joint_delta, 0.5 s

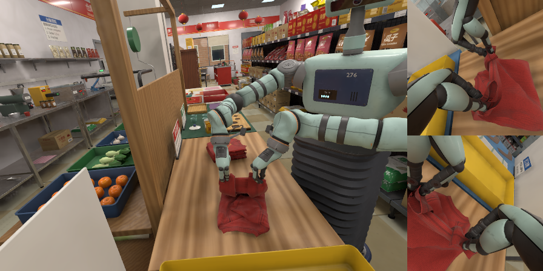R joints 65 36 -49 73 90 -80 21, 589 -113 949, -12 -11 -99, 71 69 -16, 1, tips 12 28 106, 17 41 105, 4 42 105. L joints 73 27 -68 91 71 -88 99, 512 -30 948, -12 -11 -99, -98 14 10, 0, tips 13 -32 106, 19 -44 106, 7 -42 106. Torso joints 297. Base. Camera 941 312 1333, -51 -77 -37, -81 58 -10

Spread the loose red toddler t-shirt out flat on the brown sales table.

R517430491378479532438499t503525490i499485493m500494497 L468505503451473569429500t502472489i497518492m497509495 B500500500
